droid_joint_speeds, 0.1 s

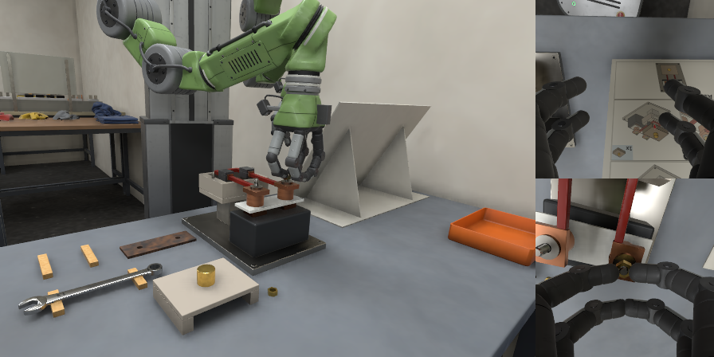R joints -32 11 26 72 125 141 40, 473 47 126, 0 0 -100, -46 89 0, 7, tips 18 -12 131, 18 12 130, -18 5 131, -18 -6 131. L joints -6 -62 61 114 121 147 48, 259 180 169, 0 0 -100, -20 98 0, 71, tips 18 44 147, 18 -43 146, -18 -44 147, -18 44 146. Torso joints 821. Base. Camera 948 -262 271, -86 45 -25, 46 89 5

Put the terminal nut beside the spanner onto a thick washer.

[0.07, 0.07, -0.24, 0.24, -0.13, 0.15, 1.91, 1.00, 0.000, 0.000, 0.000, 0.000, 0.000, 0.000, 0.000, 0.000, 0.000, 0.000, 0.000, 0.000, 0.01, 0.00, 0.00, 0.00, 0.00, 0.00, -0.01, 0.43, 0.000, 0.000, 0.000, 0.000, 0.000, 0.000, 0.000, 0.000, 0.000, 0.000, 0.000, 0.000, 0.000, 0.000, 0.000, 0.00]
